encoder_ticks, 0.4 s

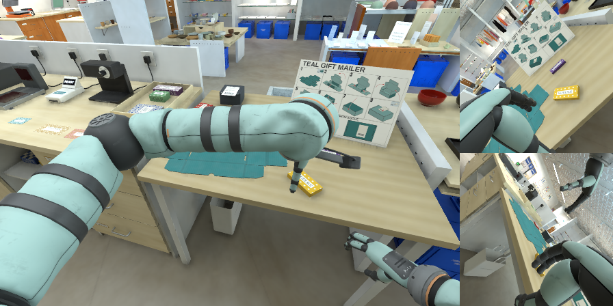R joints 8 48 -14 135 54 -61 19, 424 -182 84, 37 14 -92, 68 63 37, 44, tips 13 11 104, 17 68 105, 4 68 105. L joints 94 32 -65 100 93 -116 122, 517 -22 226, 0 0 -100, -100 0 0, 81, tips 13 10 103, 18 -89 104, 3 -89 105. Torso joints 229. Base. Head 14 31. Camera 157 20 564, 74 21 -64, 24 -97 -4
2136,2588,1885,3586,2663,1358,2266,44,13,11,104,17,68,105,4,68,105,3118,2413,1313,3191,3106,725,3438,81,13,10,103,18,-89,104,3,-89,105,229,0,0,2048,2210,2406

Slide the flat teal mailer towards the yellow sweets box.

2136,2586,1883,3582,2663,1360,2262,44,13,11,104,17,67,105,4,68,105,3096,2425,1322,3206,3084,743,3381,81,13,5,104,18,-84,105,3,-84,105,230,0,0,2048,2210,2406
